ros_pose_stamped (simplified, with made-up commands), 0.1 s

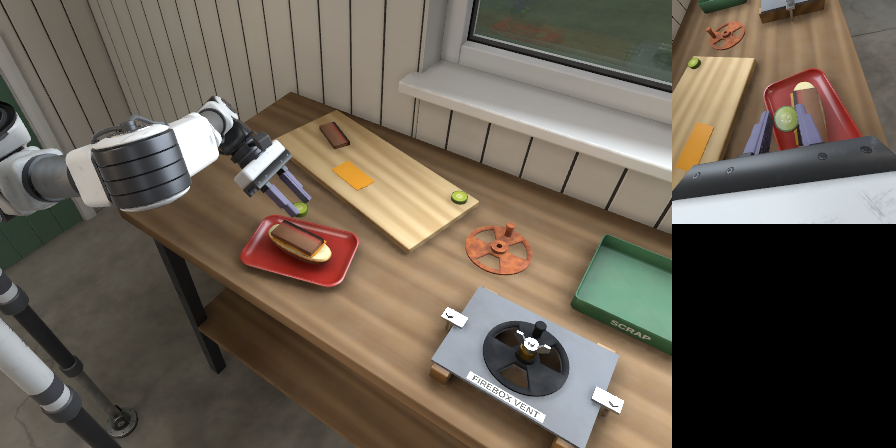R 648 -217 102, 25 -71 -66, -95 -32 -1, 33. Base. Camera 260 -801 746, 45 54 -71, 75 -66 -3
pose: {position: {x: 0.6485, y: -0.2166, z: 0.1023}, orientation: {x: 0.738, y: -0.533, z: 0.339, w: 0.238}}
gripper: {position: 0.0334}
base: {forward: 0.0000, left: 0.0000, turn_left: 0.000}

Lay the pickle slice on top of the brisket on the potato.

pose: {position: {x: 0.6240, y: -0.2394, z: 0.0962}, orientation: {x: 0.726, y: -0.547, z: 0.334, w: 0.247}}
gripper: {position: 0.0331}
